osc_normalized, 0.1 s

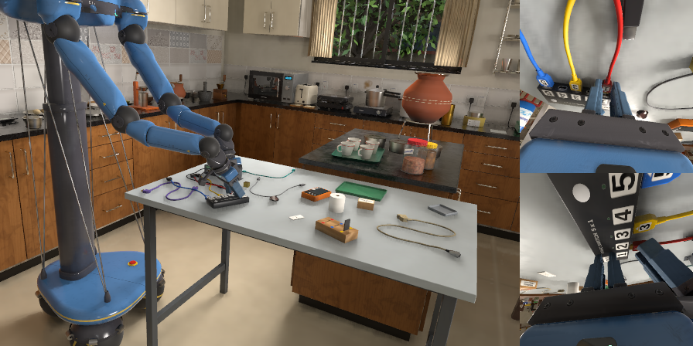R 703 -109 40, 39 42 -82, -75 67 -2, 12. L 657 -54 25, 29 -26 -92, 67 74 -1, 19. Base. Camera 1100 -1440 556, -22 93 -30, 96 25 6

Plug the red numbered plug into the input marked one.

[0.000, 0.000, 0.000, 0.000, 0.000, 0.000, 0.74, 0.011, -0.009, 0.001, 0.000, 0.000, 0.000, 1.00, 0.000, 0.000, 0.000]
